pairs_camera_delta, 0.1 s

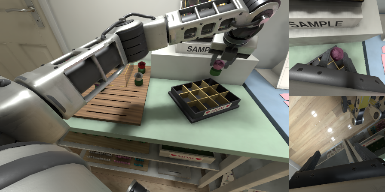R 401 268 80, 0 74 68, -85 -36 39, 110. L 288 -125 449, 21 34 92, 90 29 -32, 39. Base. Head 32 42. Camera 345, 0 -74 -68

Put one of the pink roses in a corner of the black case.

L: position x=+0 y=+7 z=+6 grip=-10
